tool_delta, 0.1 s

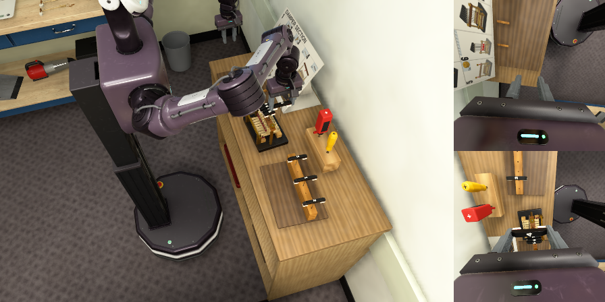R 157 913 798, 0 100 0, -96 0 -29, 69. L -31 969 1239, 0 100 0, -95 0 -32, 33. Base. Camera 1229, -4 83 55, 100 4 0

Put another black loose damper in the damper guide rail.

R434505490500499497490 L500500500500500500500 B500500500
